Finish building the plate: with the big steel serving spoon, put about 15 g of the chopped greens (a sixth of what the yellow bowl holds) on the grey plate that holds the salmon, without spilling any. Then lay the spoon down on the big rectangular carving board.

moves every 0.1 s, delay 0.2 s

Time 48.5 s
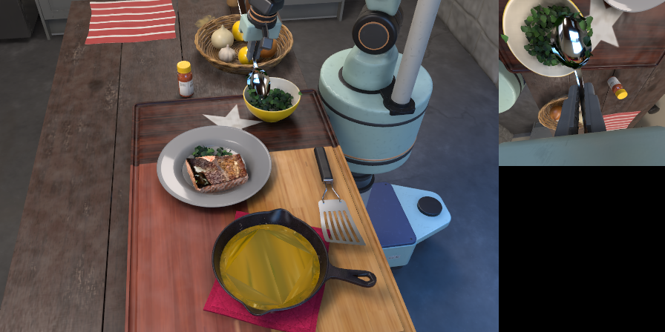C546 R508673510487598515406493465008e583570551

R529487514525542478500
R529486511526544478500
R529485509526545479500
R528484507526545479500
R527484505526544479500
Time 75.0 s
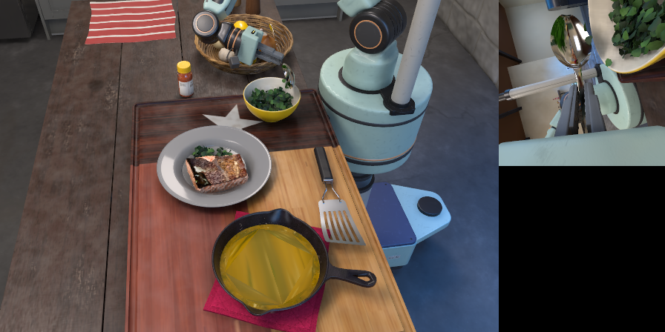C546 R532679520590521463480598508008e527609598

R458503493511518487500
R457503493511518487500
R462503494509515490500
R469502496506511493500
R478501498503506496500
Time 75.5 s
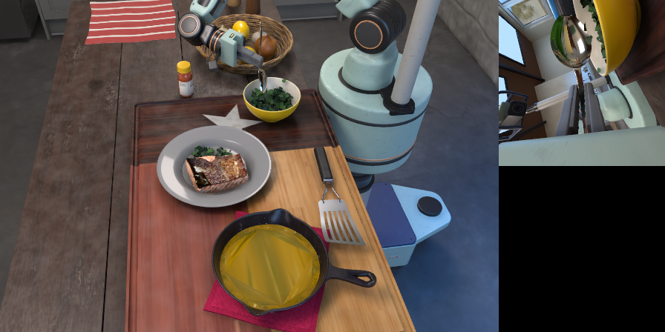C546 R517681518583513446500597523008e523614598

R486499499
R492496500
R495494500
R495495501
R494496500
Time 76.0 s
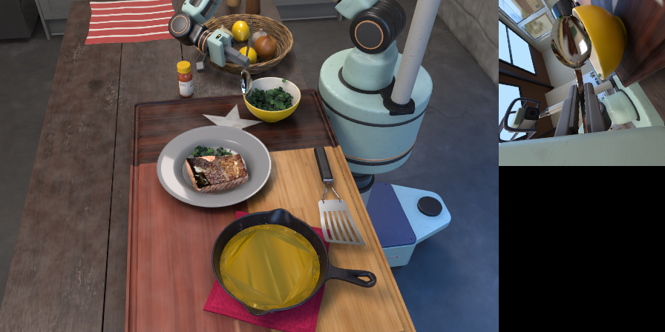C546 R509681517580511441506596526008e521617598

R494497500
R495497500
R498494501
R502491500
R510488500
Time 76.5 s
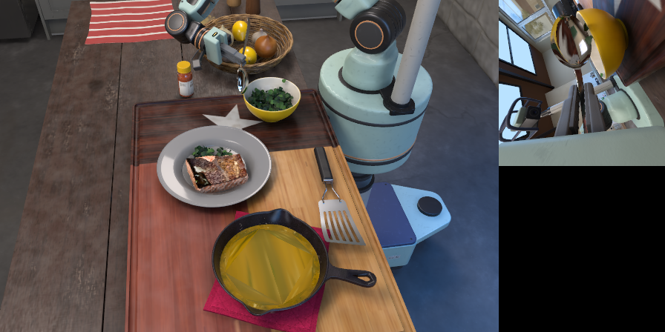C546 R507679518580511441506596526008e521617597

R516487499
R518489499
R516491499
R511494499
hold
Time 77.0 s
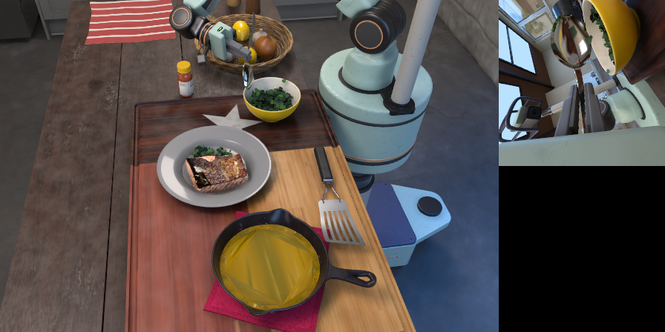C546 R511675517580511441506596526008e524613597

hold
hold
R508501501500497500500
R517504502500494499500
R531507503499489499500
R541509503499485499500
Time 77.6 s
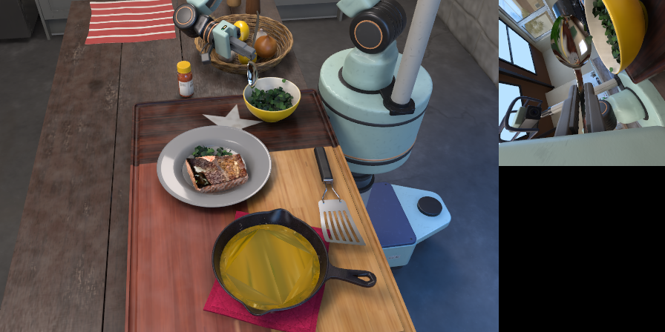C546 R513674517580511441506596526008e526611597

R545511504499484499500
R545511505499485499500e496502496
R537510505499489499500e498502499
R530507505e500500501
R522505503500497500500e503498502
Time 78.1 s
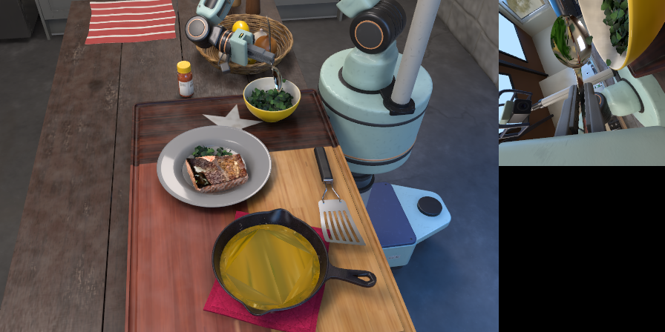C546 R526677518588509454503597526008e524611596

R517502503
R514501502
R512499502
R510497502
R508494501500500501500
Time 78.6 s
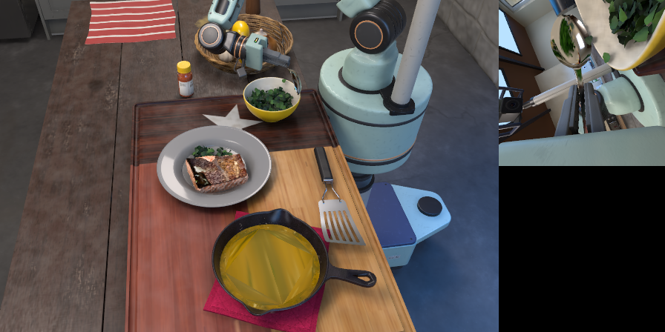C546 R538680519592509461502597526008e525611596

R503492500499498506500
R498493499498496513500
R493497497497492524500
R489502496496489534500
R486506494496487541500
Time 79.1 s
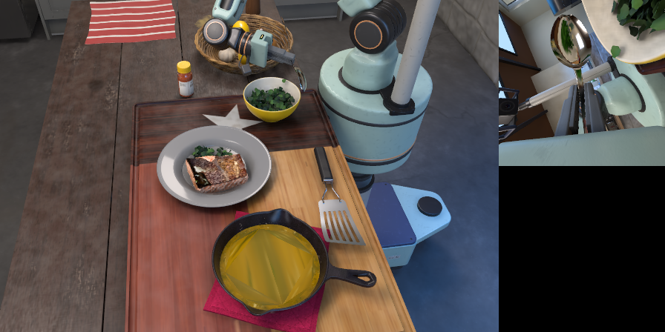C546 R540678519592514463496597525008e529606596

R483508494495487544500
R481508493495486545500
R479507493495486546500e553458479
R478505492495486546500
R477504492495486545500
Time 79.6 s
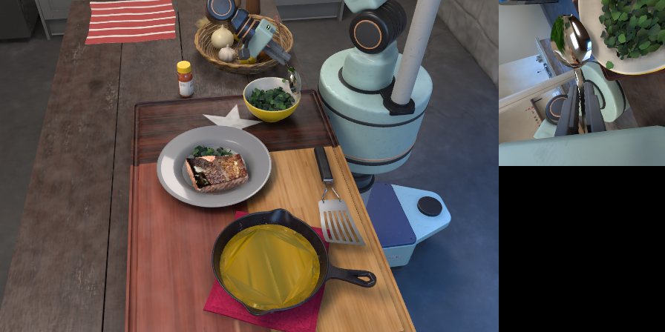C546 R534680517577558475444581516008e542591587

R477502493495487543500
R478501492495488540500e566470472
R481500493496489535500e558478479
R483500494497491529500
R487500496498493522500
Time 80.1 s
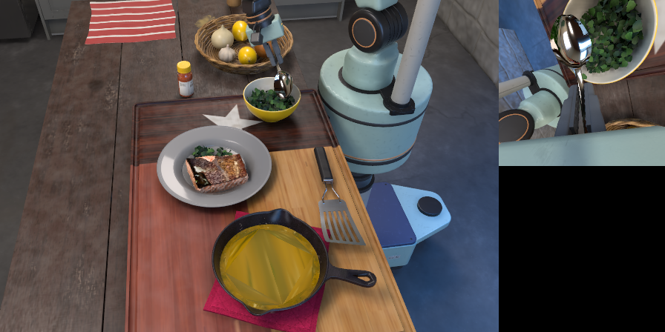C546 R526682515538591482408538500008e567576576

hold
hold
R499499499
hold
hold
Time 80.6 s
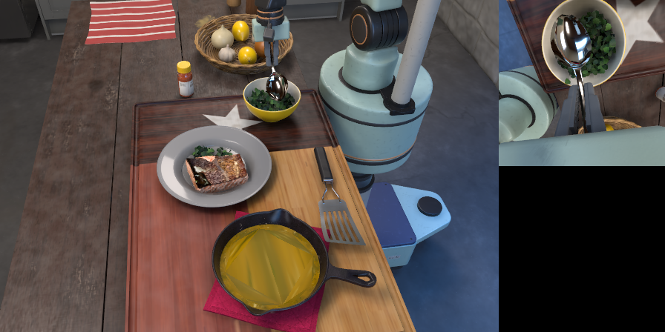C546 R520682513507598482401505489008e579572572

hold
R502498492499500500500
R503497482498499501500
R505494464496498501500e498498484
R507492449495497502500e497497475
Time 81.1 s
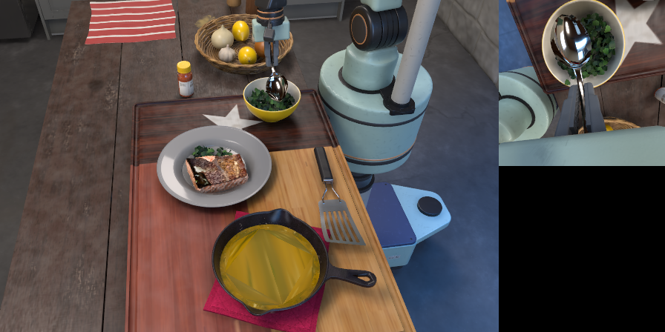C546 R520682512507598481401505489008e579572572

R508491440494497502500e498497468
R509491438494497502500e490500477
R508494440494497502500e476505490
R507498442493497502500e461509500
R507503444494497501500e451513501
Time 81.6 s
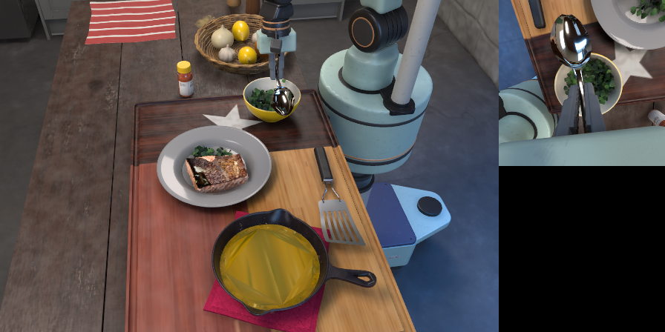C546 R523679491505597475401501485008e578571563

R508509441493497501500e443517496
R509515437493497502500e441521486
R510520432493497502500e446522472
R511522429493497502500e455521459
R511523428492497502500e463520452
